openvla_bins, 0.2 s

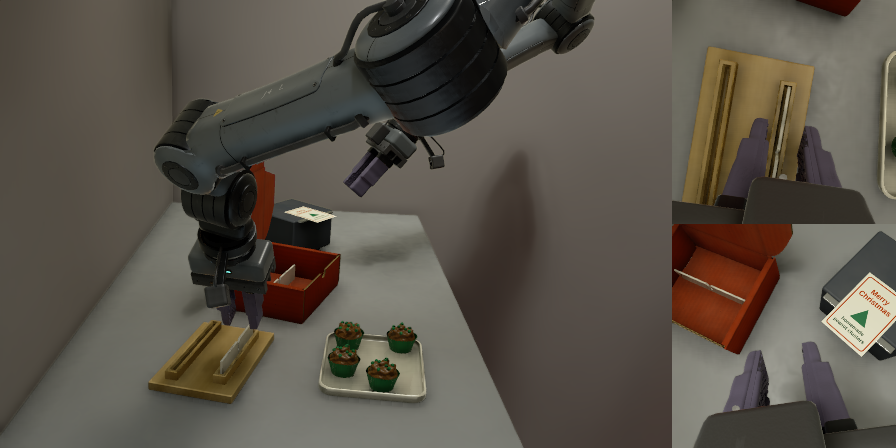R 36 -71 1274, -66 75 5, -28 -30 91, 30. L -125 120 928, 3 74 67, 98 12 -18, 26. Base. Camera 475, 6 -95 -30

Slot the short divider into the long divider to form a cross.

128 128 128 128 128 128 80 127 142 132 128 128 128 71 128 128 128
